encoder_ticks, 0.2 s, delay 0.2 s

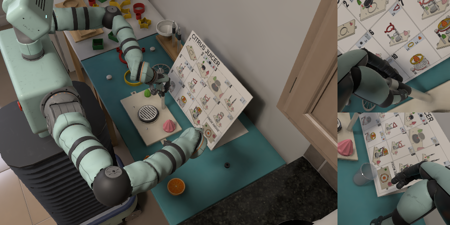R joints -13 106 -1 113 132 -40 -26, 392 -398 992, 0 1 -100, 76 65 0, 65, tips 12 0 104, 17 78 106, 4 78 105. L joints 85 13 -82 95 84 -118 152, 435 -84 934, -1 -1 -100, -97 -23 1, 12, tips 12 -26 104, 18 -50 106, 3 -51 105. Torso joints 282. Base. Camera 33 -878 1999, 28 52 -81, 88 -48 -1
1904,3260,2042,3331,3552,1596,1755,65,12,0,104,17,78,106,4,78,105,3016,2200,1119,3125,3009,703,3778,12,12,-26,104,18,-50,106,3,-51,105,282,0,0,2048

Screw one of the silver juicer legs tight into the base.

1902,3262,2044,3333,3551,1598,1756,65,13,0,104,17,78,106,4,79,106,3036,2173,1106,3092,3070,646,3882,0,16,-53,93,17,-33,98,3,-42,101,282,0,0,2048
